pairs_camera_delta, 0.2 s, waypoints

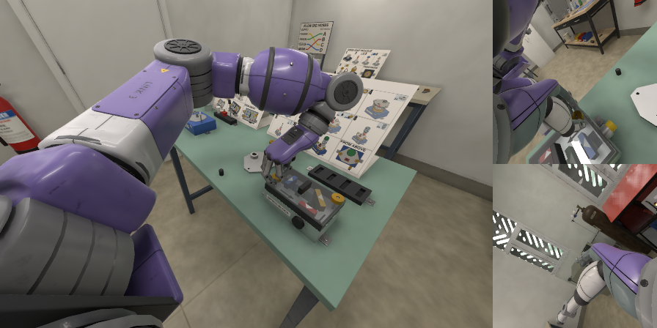R 453 -40 -146, 55 -54 63, 83 42 -36, 96, tips 15 -12 123, 21 106 124, 4 106 125, -13 107 122. L 79 32 429, 1 79 61, 91 -26 32, 16, tips 20 -31 124, 23 -64 125, 6 -60 124, -10 -43 55. Base. Head 49 37. Camera 375, 0 -79 -61

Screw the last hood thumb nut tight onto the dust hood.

R: position x=-1 y=+0 z=+0 | L: position x=-1 y=+1 z=-1 rotation rx=+0.0 ry=+1.2 rz=+0.9 grip=-15 thumb thumb_x=-7 thumb_y=-23 thumb_z=-9 index index_x=-1 index_y=+12 index_z=-4 middle middle_x=+0 middle_y=+7 middle_z=-3 ring ring_x=+0 ring_y=+1 ring_z=+1 | base forward=+0 left=+0 turn_left=+0.0
